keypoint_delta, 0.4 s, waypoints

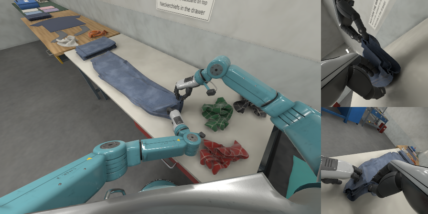R 107 422 384, 0 100 0, -93 0 37, 0, tips 17 45 122, 19 58 126, 4 53 123. L 64 530 339, -19 84 51, 28 54 -79, 43, tips 16 -18 124, 21 -75 125, 4 -77 125. Base. Head -8 52. Camera 1388, 0 79 62, 100 0 0

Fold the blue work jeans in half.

R500499500t502522489i500478490m501494497 L499500502498494509504506493t500496500i500506500m500508500 B500500500
